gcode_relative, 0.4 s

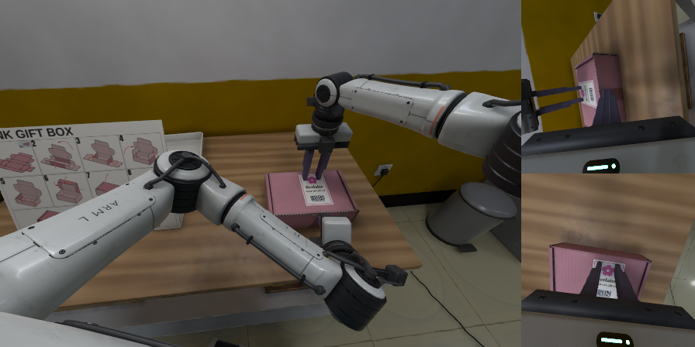R 586 -52 830, 1 0 -100, 27 -96 0, 30. L 448 -90 805, 80 0 -60, -59 -17 -79, 0. Base. Head 12 46. Camera 148 16 1264, 68 14 -72, 20 -98 0

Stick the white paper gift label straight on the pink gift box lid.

T1 G91 G1 X-39.9 Y-11.4 Z-1.5 A0.0 B0.0 C0.0 S30.1
T2 G91 G1 X1.1 Y0.6 Z-2.7
